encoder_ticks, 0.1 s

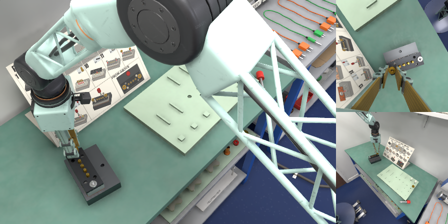R joints -9 50 87 -1 43 -40, 902 139 108, 0 -1 -100, -76 65 -1, 27. Torso joints 148. Camera 294 377 1041, 42 -44 -79, -72 -69 0
1943,2618,3034,2041,2539,1592,27,148

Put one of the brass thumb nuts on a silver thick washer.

1945,2618,3037,2047,2534,1824,0,148
